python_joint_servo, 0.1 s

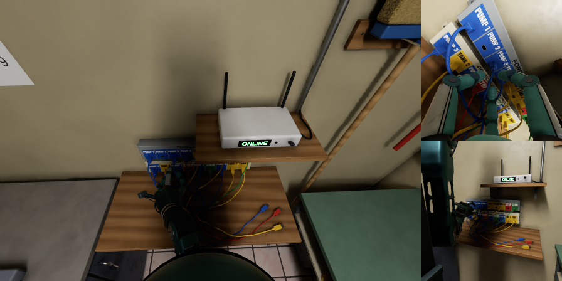R joints -21 -13 119 24 -42 44, 513 142 1060, 100 1 -9, 5 -87 50, 29, tips 0 -23 153, 19 11 152, -20 12 153. Torso joints 779. Base. Camera 111 -1 1678, 68 -2 -73, -3 -100 0
arm.servo_j([-0.361, -0.220, 2.070, 0.415, -0.736, 0.776])
arm.gripper.move(0.029)
arm.move_thumb(0.000, -0.023, 0.153)
arm.move_index(0.019, 0.011, 0.152)
arm.move_middle(-0.020, 0.012, 0.153)
torso.move(0.779)
base.move(0.000, 0.000, 0.000)

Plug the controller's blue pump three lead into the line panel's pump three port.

arm.servo_j([-0.378, -0.245, 2.140, 0.329, -0.774, 0.881])
arm.gripper.move(0.031)
arm.move_thumb(0.000, -0.024, 0.153)
arm.move_index(0.021, 0.012, 0.152)
arm.move_middle(-0.020, 0.011, 0.153)
